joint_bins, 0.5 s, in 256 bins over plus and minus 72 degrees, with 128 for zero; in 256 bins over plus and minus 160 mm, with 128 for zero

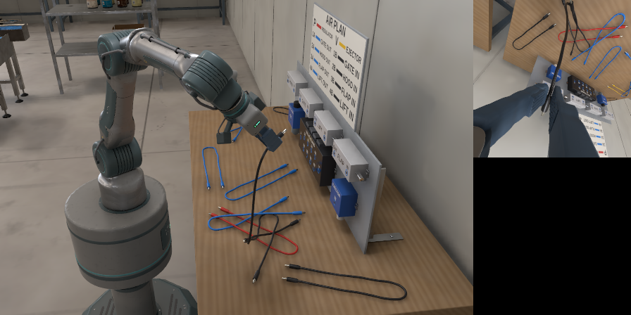R joints 52 18 72 40 86 -81, 498 -340 1195, 54 35 -76, -48 88 6, 9. Torso joints 50. Base. Camera 414 -1222 1663, 0 87 -50, 100 -1 -1

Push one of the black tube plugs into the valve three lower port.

133 130 105 139 143 134 16 128 128 128 128
